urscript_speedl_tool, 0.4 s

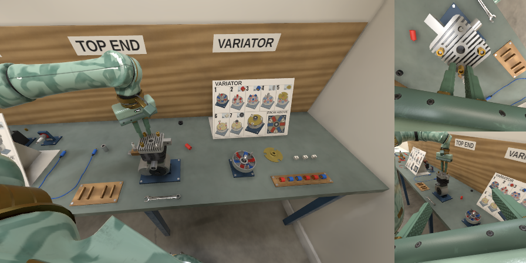R 332 210 73, -77 12 63, 56 -36 75, 110. L -184 339 342, 0 100 0, -81 0 -58, 17. Base. Camera 563, 0 70 71, 100 0 0

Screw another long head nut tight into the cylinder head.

speedl(in_tool([0.000, 0.000, 0.000, 0.00, 0.00, 0.00]), a=5) # right
rq_move(0) # right
speedl(in_tool([0.001, 0.001, 0.000, 0.01, -0.02, -0.29]), a=5) # left
rq_move(214) # left
set_base([0.000, 0.000, 0.000])
